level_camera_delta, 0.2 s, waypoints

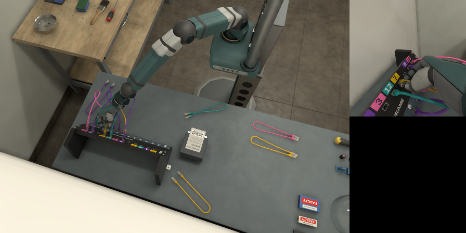R -398 1104 390, -10 66 -74, -98 7 20, 0, tips 15 39 124, 16 59 125, 7 44 64. Base. Camera 2090, -5 93 38, 100 5 0

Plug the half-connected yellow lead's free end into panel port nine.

R502499502500501499501t501509497i502490497m500500500 B500500500
